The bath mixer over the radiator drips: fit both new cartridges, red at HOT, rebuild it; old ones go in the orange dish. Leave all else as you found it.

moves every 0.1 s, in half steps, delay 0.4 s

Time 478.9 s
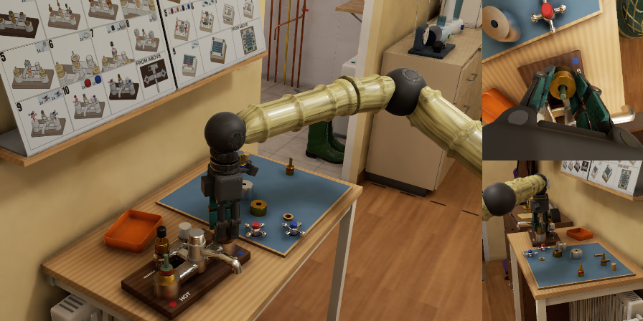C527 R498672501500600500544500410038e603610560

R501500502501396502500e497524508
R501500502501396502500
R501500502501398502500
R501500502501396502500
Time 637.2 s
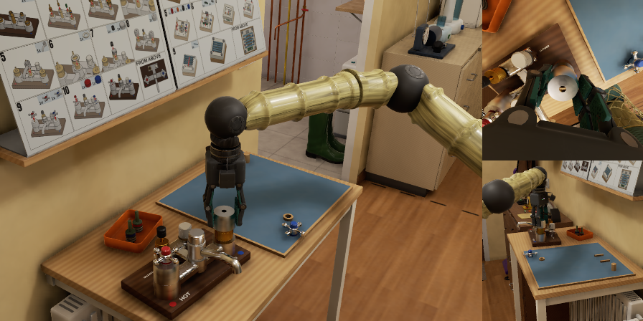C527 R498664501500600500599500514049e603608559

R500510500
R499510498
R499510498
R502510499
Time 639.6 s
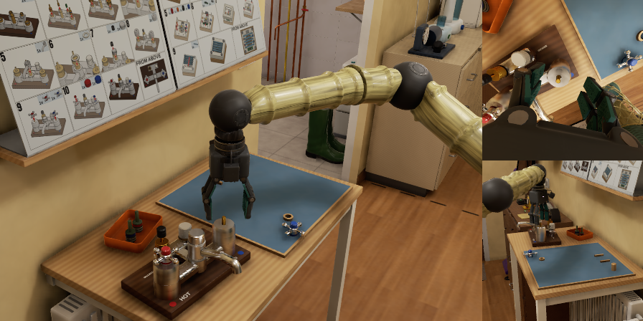C527 R501659502500600500599500513071e607606561

R580540547501502497500
R580542545
R572548538500502500500
R559554533
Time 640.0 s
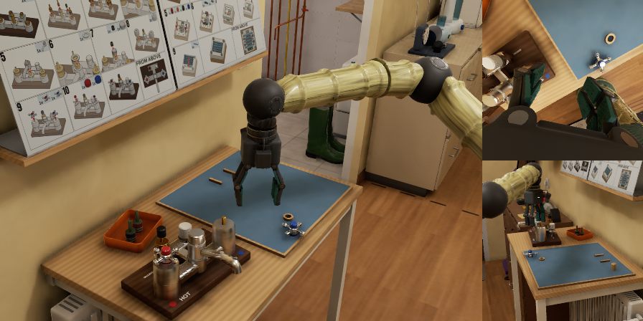C527 R519658512499600500599501512071e623607574

R532550518
R511540506
R501522497
hold
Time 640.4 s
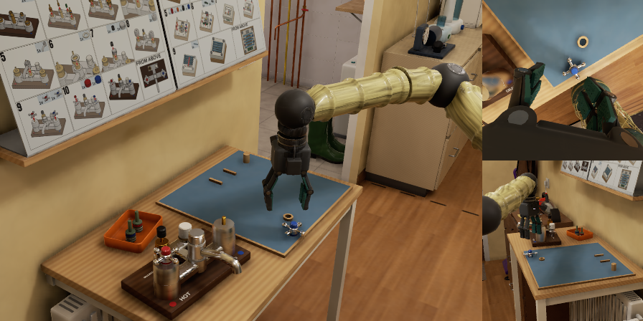C527 R536667522499600500599501511071e639615585

hold
hold
hold
R500512500
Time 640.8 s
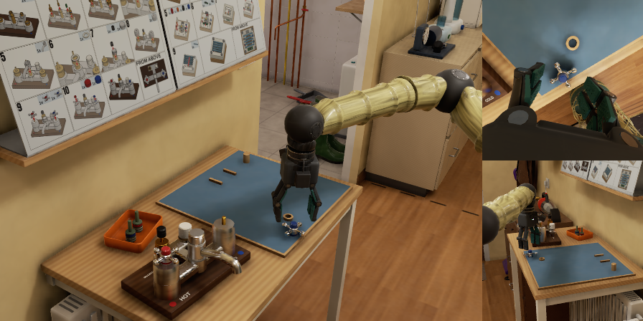C527 R540676525499600500599501511071e643619588

R500526500499498498500
R502536499499496498500
R502540499500496500500
R499534498
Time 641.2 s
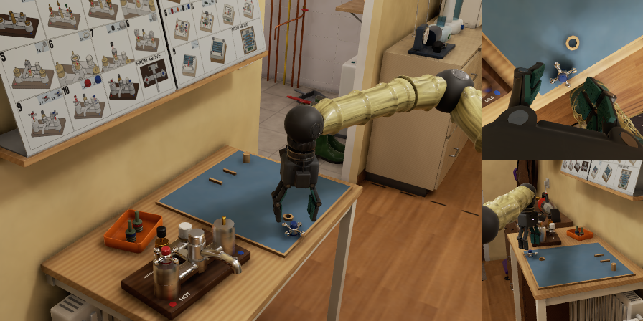C527 R540676525499600500599501511071e643619588

R499522498
R501510497
hold
R500500500
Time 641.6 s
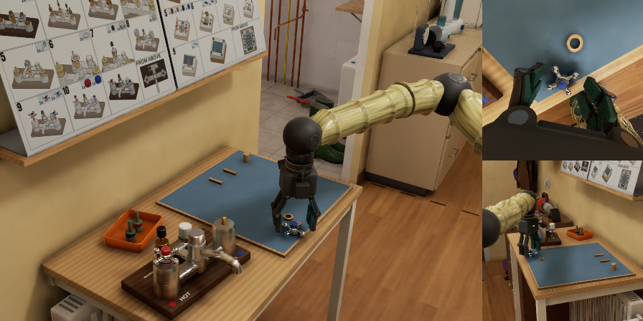C527 R540685525500600500599500513071e642621588

hold
hold
hold
R501498497500500500460
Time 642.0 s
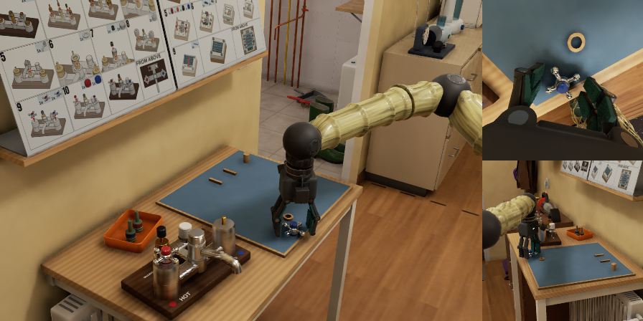C527 R540687525500600500599500513071e642622589

R499500498500500500460
R500500500500500500460
R500500500500500500460
R501500497500500500490
R501500497500500500490
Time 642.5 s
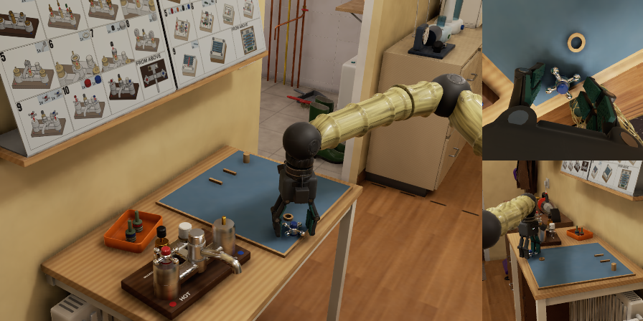C527 R540687525500600500599500513064e642622589

R499490498500500500490e500502500
R497472497e497496497
R482450488e484482488
R463434475
R442430464502502499500
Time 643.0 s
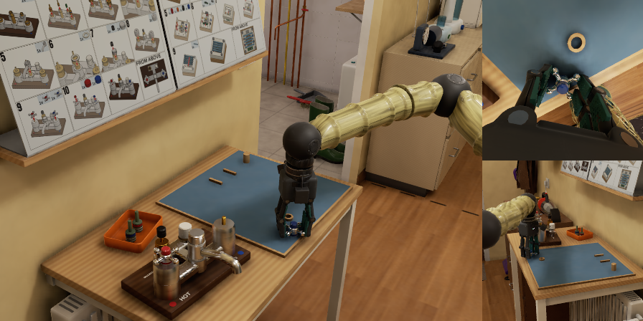C527 R540687525500600500599500513049e642622589

R429432459
R425436455
R425436455
R422436454501502502500
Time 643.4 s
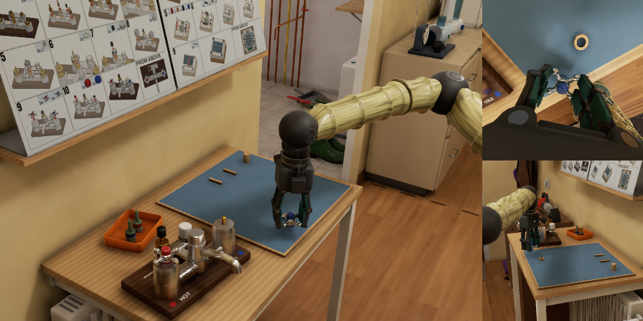C527 R536677523500600499599500513049e638619586

R422440454
R422454454
R420474455
R437500462501502502500
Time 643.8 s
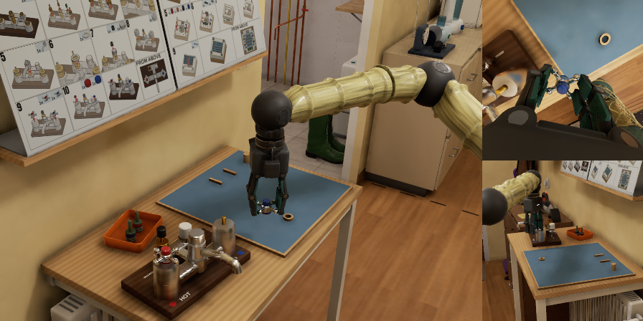C527 R520663513501600500599499512049e623609574

R467524480
R492528497
R501516502
hold
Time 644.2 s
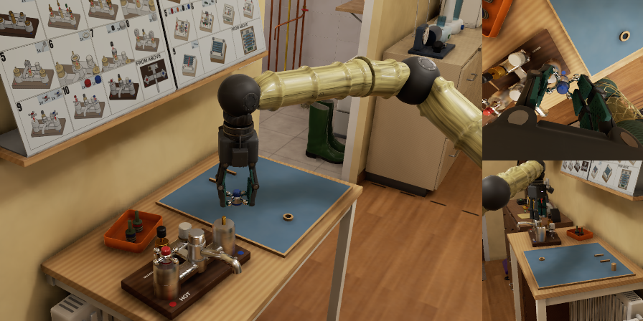C527 R502653503501600500599499511049e608603560

hold
hold
hold
hold
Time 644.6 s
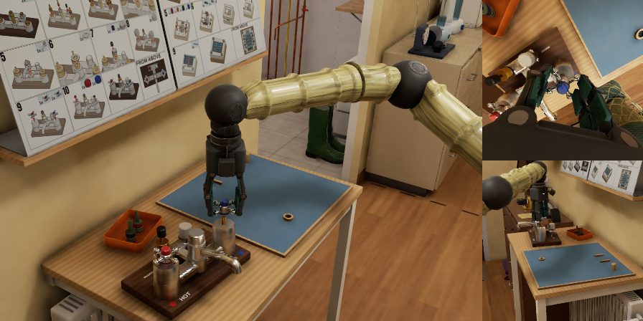C527 R498657501500600500599500510049e604605558

hold
hold
hold
R502502499
